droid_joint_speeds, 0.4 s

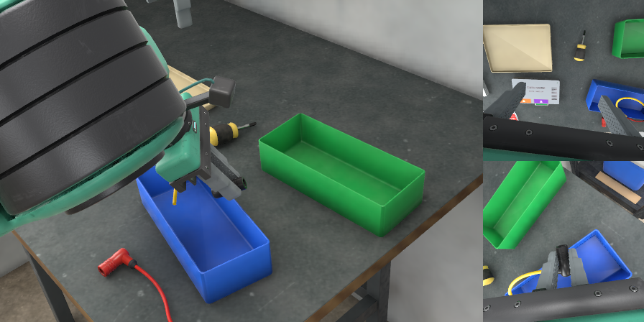R joints 119 24 -126 112 -105 62 -60, 614 -113 118, 49 -9 -87, -45 -88 -16, 17. L joints 105 30 -92 77 -78 98 -132, 680 173 247, 0 0 -100, 0 -100 0, 110. Torso joints 547. Camera 367 -678 627, 34 72 -61, 86 -50 -10

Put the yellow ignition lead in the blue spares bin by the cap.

[-0.08, 0.01, -0.03, 0.05, -0.15, -0.04, 0.13, 1.00, 0.00, 0.00, 0.00, 0.00, 0.00, 0.00, 0.00, 0.00, 0.000]
